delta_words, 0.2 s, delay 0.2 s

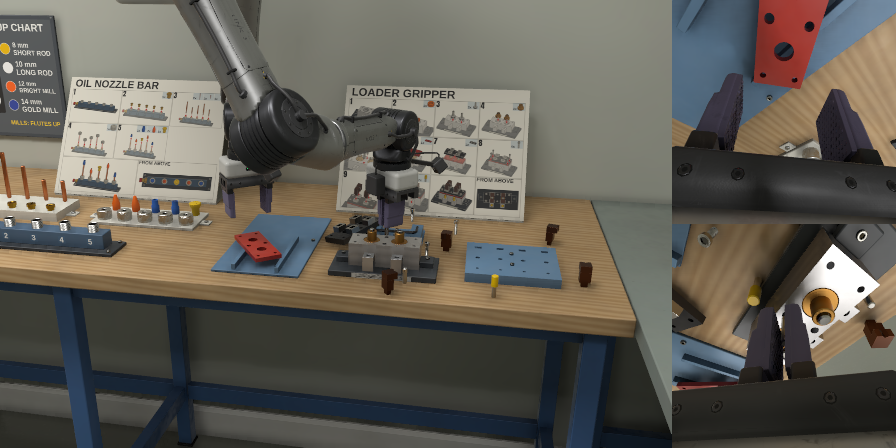R 102 482 1293, 0 100 0, 56 0 -83, 7. L -176 482 1362, 0 100 0, -91 0 -42, 62. Base. Camera 573, 0 36 93, 100 0 0

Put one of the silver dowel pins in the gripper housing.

R down 9 tipaway 0 close 7 L right 0 B500500500
